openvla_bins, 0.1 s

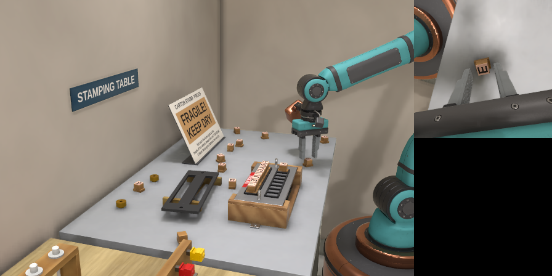R 339 55 1472, 1 96 29, -94 10 -31, 37. Camera 527, -1 -96 -29

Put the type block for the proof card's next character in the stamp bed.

128 130 128 128 128 128 85
